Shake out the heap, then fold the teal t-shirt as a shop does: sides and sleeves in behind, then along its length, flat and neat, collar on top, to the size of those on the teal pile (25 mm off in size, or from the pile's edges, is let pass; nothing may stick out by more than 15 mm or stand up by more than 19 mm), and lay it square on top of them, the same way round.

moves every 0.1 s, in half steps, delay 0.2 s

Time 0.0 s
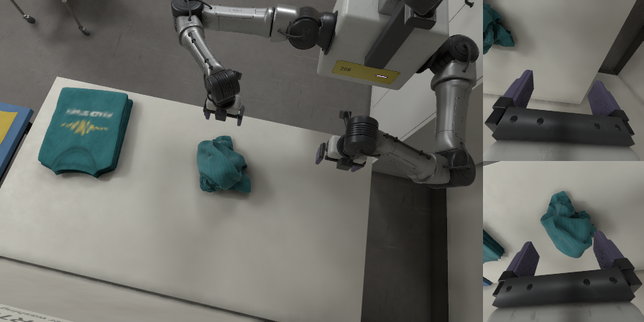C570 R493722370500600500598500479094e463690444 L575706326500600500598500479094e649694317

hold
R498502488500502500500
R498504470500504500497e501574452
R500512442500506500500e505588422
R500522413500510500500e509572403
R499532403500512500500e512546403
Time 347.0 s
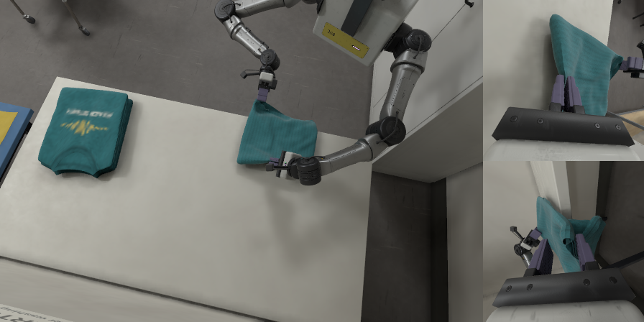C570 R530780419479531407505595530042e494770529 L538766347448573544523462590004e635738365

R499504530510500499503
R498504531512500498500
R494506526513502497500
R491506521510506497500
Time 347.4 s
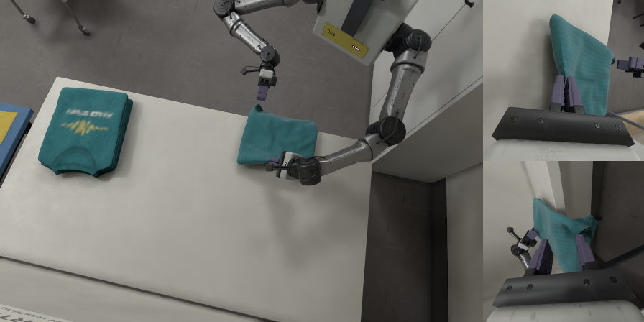C570 R530780424480536409506593536042e493768532 L538766347448573544523462590004e635738365

R490504516507508496500
R489504515506510498500
R486504515507510499500
R483506514507510499500
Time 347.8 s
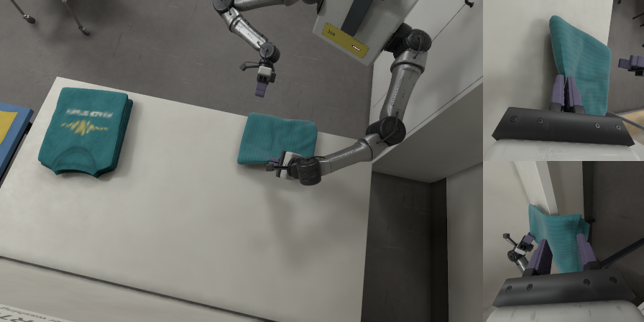C570 R528782428477543413510590542045e492765535 L538766347448573544523462590004e635738365

R482504513506512498500
R479506513507512496500
R478506511507510496500
R478504508507510499500
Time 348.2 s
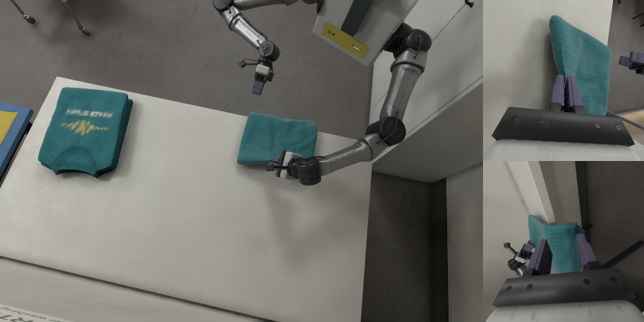C570 R525783431470547417515588545045e492765536 L538766347448573544523462590004e635738365

R482504507506510498500
R485504505504506499500
R490502503503504500500
R494502502
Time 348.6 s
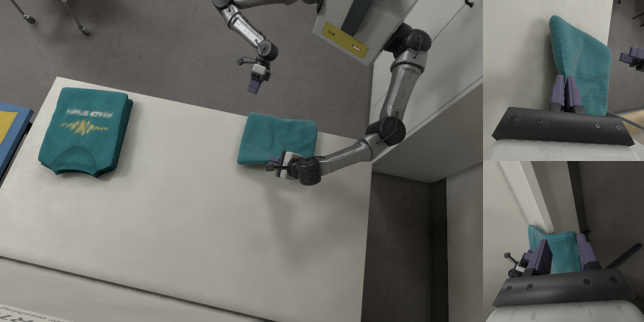C570 R521784433466552421519586548045e491763537 L538766347448573544523462590004e635738365

hold
hold
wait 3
L501494502
L501486502
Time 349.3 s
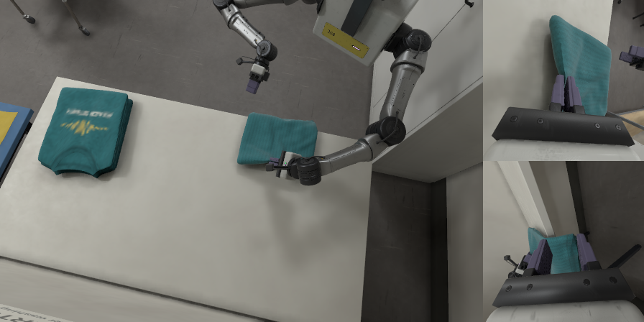C570 R519784433465553423520585549045e491763538 L538766347448573544523462590004e635738365

L501476504
L501470504
L501464504
L502464506
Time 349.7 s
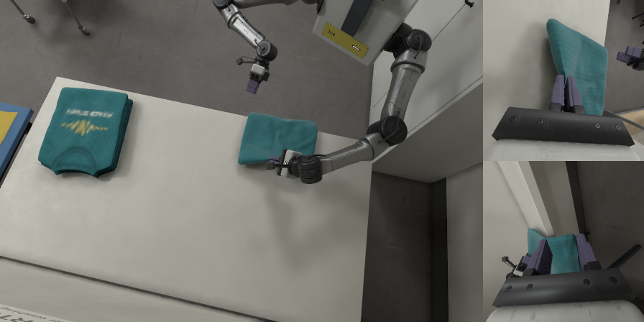C570 R519784433465553423520585549045e491763538 L538762348448573544523462590004e635737365

L502464506
L502464506
L501464507
L502466509
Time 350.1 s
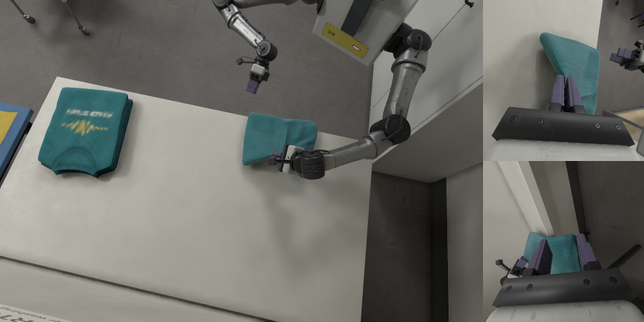C570 R519784433465553423520585549045e491763538 L539755349448573544523463590004e636733364

L502466509498500501500
L501466507
L501466507496500501500
L501466510494502502500
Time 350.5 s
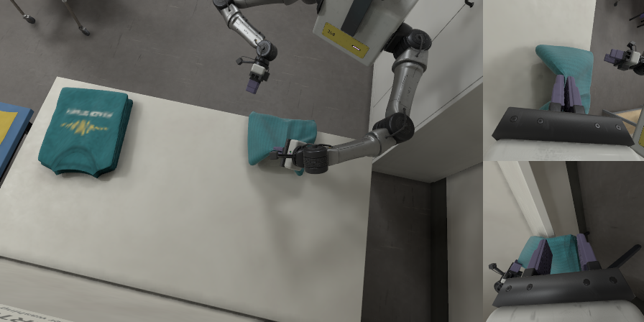C570 R519784433465553423520585549045e491763538 L539747351447573543523463590004e637730364

L502466509494500502500
L503466510496500501500
L503466510496500501500
L502466512494500502500
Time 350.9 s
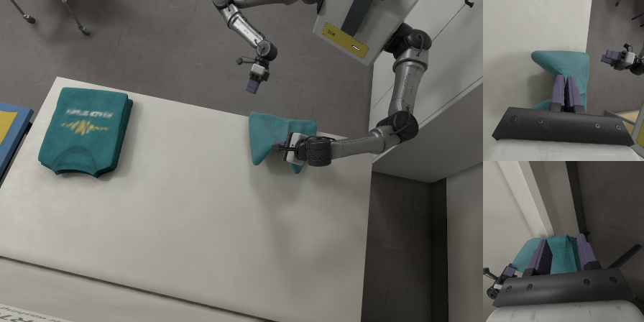C570 R519784433465553423520585549045e491763538 L540740353447574540523467591004e638726363

L502468512494500502500
L502468512493500501500
L503470510
L503474510496500501500
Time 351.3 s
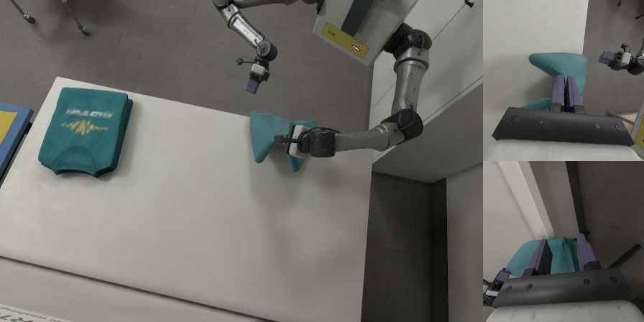C570 R519784433465553423520585549045e491763538 L540734356446575537524471593004e640722363

L501482507
L501488504
hold
L500498500
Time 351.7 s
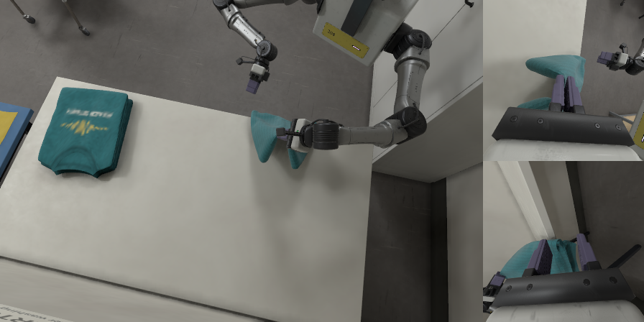C570 R519784433465553423520585549045e491763538 L541729358445576535524474594004e641719363

hold
hold
hold
hold
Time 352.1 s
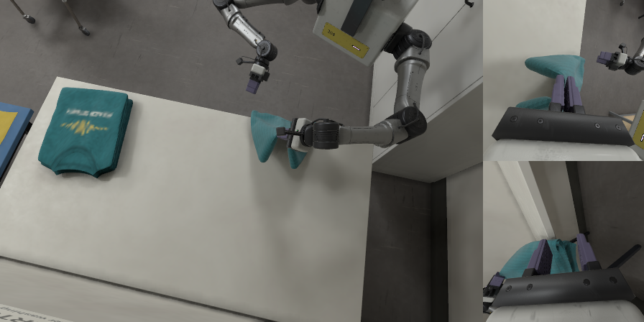C570 R519784433465553423520585549045e491763538 L541728358445576535524474593004e641719363

hold
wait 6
L500504497
L499510496
L498522491503500500500
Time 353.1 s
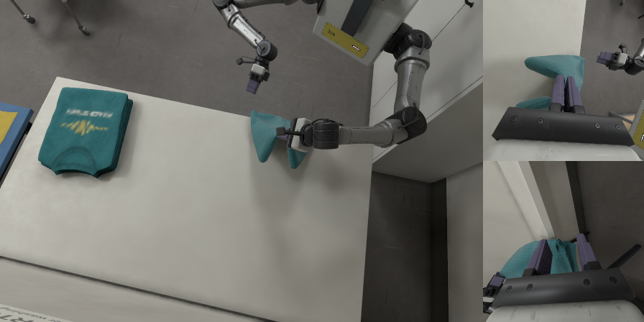C570 R519784433465553423520585549045e491763538 L541729358445576535524474593004e641719363

L497530487504500499500e494508500
L498532486506500498500
L498532486506500498500
L497534487506500498500
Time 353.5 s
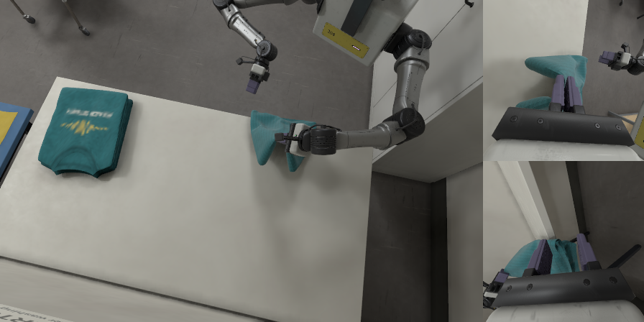C570 R519784433465553423520585549045e491763538 L540734356446575537524471593004e640721363

L497534487504500499500
L495532485504500499500
L497534484504500499500
L498532486504500499500
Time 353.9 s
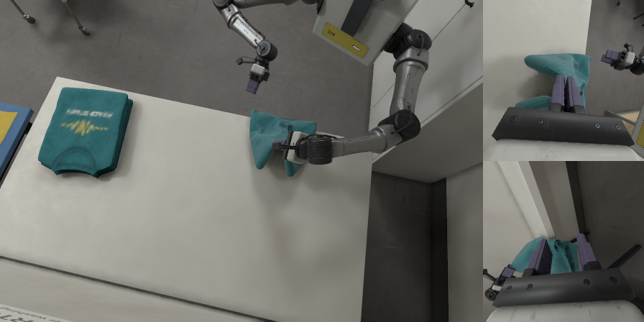C570 R519784433465553423520585549045e491763538 L540741353447574540523467592004e639724363

L498532486504500499500
L495534485504500499500
L495534485504500499500
L495532485
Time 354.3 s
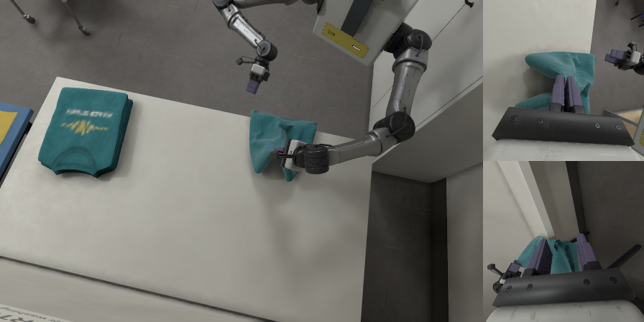C570 R519784433465553423520585549045e491763538 L539748350447574543523464590004e637728364

L498532486502500499500
L497534487502500499500
L495534485
L495534485503500500500
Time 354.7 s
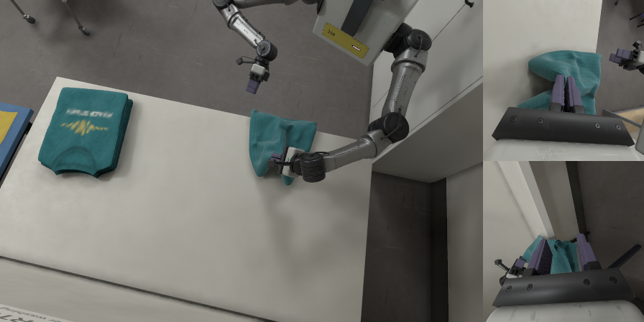C570 R519784433465553423520585549045e491763538 L538755347448573544523462590004e634731365

L496532483
L496532483502500499500
L494530481
L494530481
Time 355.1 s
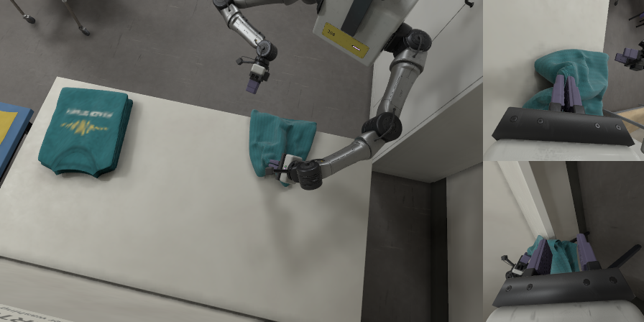C570 R519784433465553423520585549045e491763538 L537762343448572546523460589004e630735367

L495528478
L493526480
L493522482500500500500
L495514488
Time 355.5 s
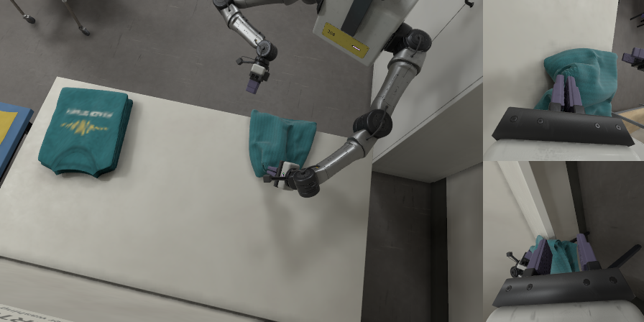C570 R519784433464553423520585549045e491763538 L536768339448572546523460589004e623736371

L499508496e459490529
Le477494517
R502500499
hold
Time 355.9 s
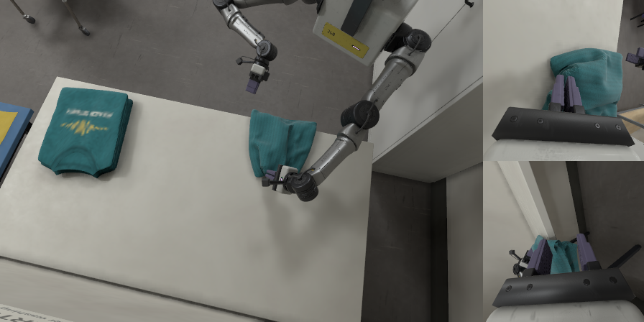C570 R519784433464553423520585549045e491763538 L536771337448572546523460588005e612734378

hold
hold
hold
R497486503504502499503
R491470505510506497492
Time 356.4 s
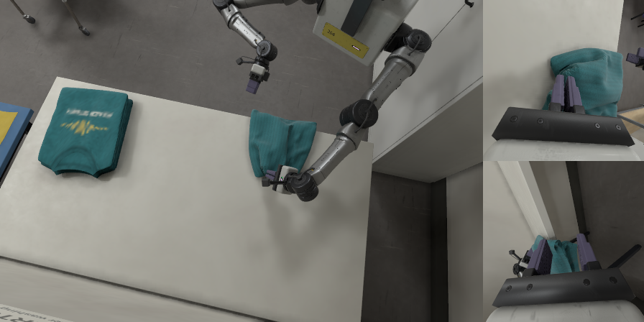C570 R519784433465553423520585549045e491763538 L536771337449572546523460589005e611734379

R482450510516510494500
R473436515523512493484 L499500498
R467432520528514492500
R464436523528514492479
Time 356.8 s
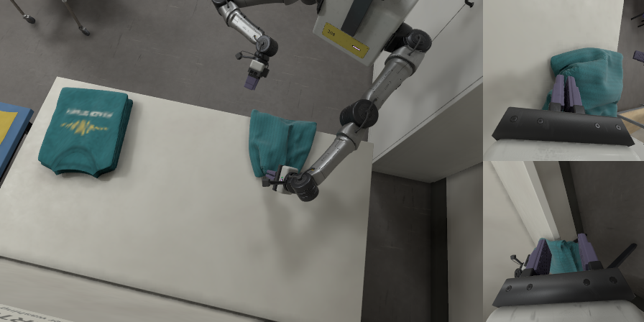C570 R517776435462560430525580555047e490759536 L536771337449572546523460589005e611734379

R463442524526510488500
R460446527524506482487
R454450529523502481500
R449454530522500479494
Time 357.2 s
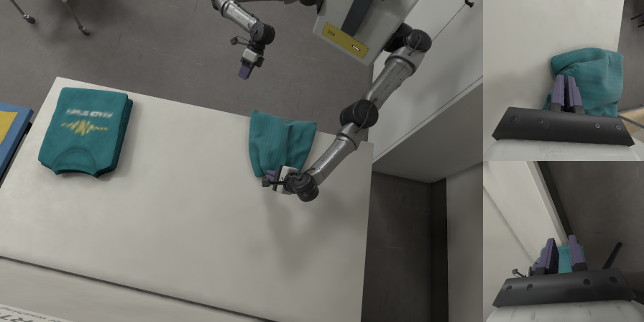C570 R509763440463576446536565567017e486748533 L536771337448572546523460589005e611734379

R449460530520500480500e498462525
R454468526517500483495
R466478519514500488500
R479488513509500492500
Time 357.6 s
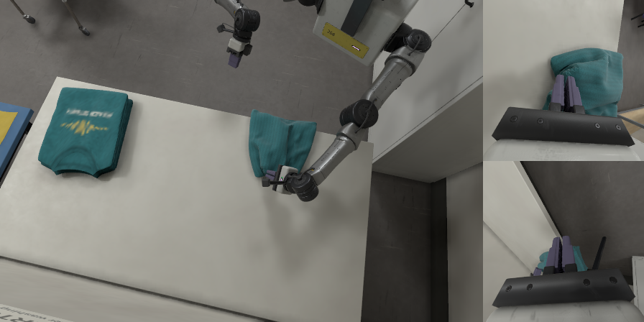C570 R499754446474588459544548576000e486740538 L536771337448572546523460589005e611734379

R490496506
hold
hold
hold
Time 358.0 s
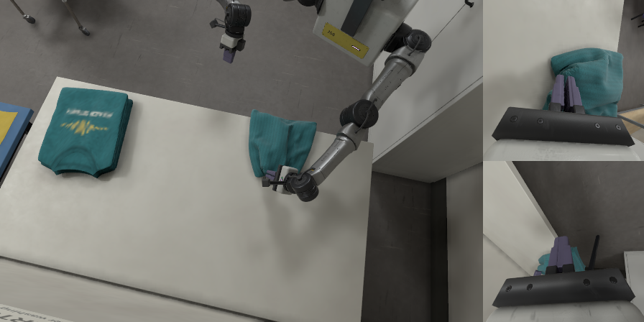C570 R494751449479591464546542578000e486737540 L536771337448572546523460589005e611734379

hold
L498500501 B501500501
L495500507e508504494 B502501502
L491500511500502500500e515506490 B503502504
L492500512 B504502505
L489500518500502500500 B506502507
